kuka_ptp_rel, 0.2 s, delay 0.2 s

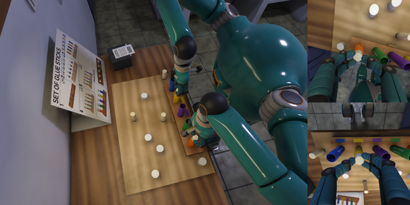R joints 145 47 -92 119 117 -73 3, 354 2 145, -1 1 -100, -5 100 1, 13, tips 0 -16 145, 12 15 146, -12 14 147. L joints 123 90 -73 137 -68 91 -2, 352 225 147, 1 4 -100, 22 -98 -3, 12, tips 0 15 145, 12 -16 146, -12 -13 146. Torso joints 375. Base. Camera 545 392 780, -9 -48 -87, -98 22 -1

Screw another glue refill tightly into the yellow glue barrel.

R: PTP_REL {A1 2.92, A2 -0.59, A3 -3.96, A4 0.09, A5 1.92, A6 3.25, A7 22.24}
R: GRIP(0.3)
L: PTP_REL {A1 -2.18, A2 1.10, A3 1.90, A4 0.71, A5 -0.73, A6 -1.12, A7 -24.36}
L: GRIP(0.1)
L: SET_thumb({thumb_x 0.0, thumb_y 0.7, thumb_z 1.7})
L: SET_index({index_x 0.0, index_y 1.1, index_z -0.4})
SET_torso({t1 1.9})
